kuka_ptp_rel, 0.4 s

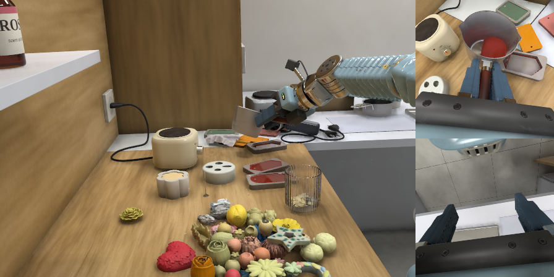R joints -69 19 -20 63 -7 114 47, 313 12 223, 0 0 -100, 0 100 0, 94. L joints 7 -33 -14 123 -73 42 -150, 316 556 100, 50 66 -56, 52 -75 -41, 20. Torso joints 255. Camera -688 675 384, 95 3 -30, 1 -100 -5

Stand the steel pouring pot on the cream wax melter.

L: PTP_REL {A1 1.03, A2 3.53, A3 -0.40, A4 -9.25, A5 6.37, A6 4.75, A7 5.70}
L: GRIP(0.0)
